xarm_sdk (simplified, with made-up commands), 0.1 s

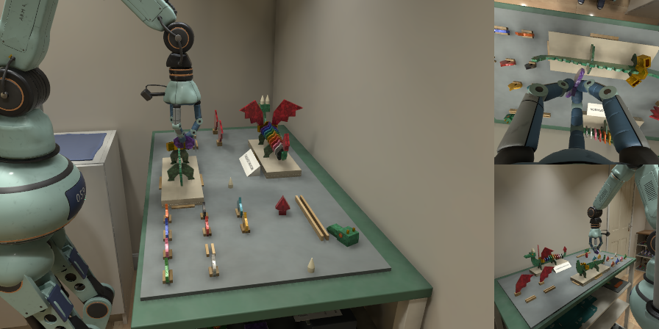R 395 -31 174, -1 -5 -100, 32 95 -5, 2, tips 0 -13 146, 6 4 146, -6 4 145. Base. Camera 449 -1036 514, 11 91 -39, 99 -11 1
arm.set_servo_cartesian([395.2, -31.0, 173.7, -177.4, 0.5, 161.2])
arm.set_gripper_position(13)
arm.move_thumb(0.0, -12.7, 146.1)
arm.move_index(5.6, 3.9, 146.1)
arm.move_middle(-6.2, 4.4, 144.7)
base.move(0.0, 0.0, 0.0)

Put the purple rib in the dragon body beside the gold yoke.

arm.set_servo_cartesian([385.1, 16.4, 165.7, -177.8, 0.2, 170.7])
arm.set_gripper_position(0)
arm.move_thumb(0.0, -0.4, 139.8)
arm.move_index(-4.4, -6.0, 138.1)
arm.move_middle(4.8, -4.5, 136.7)
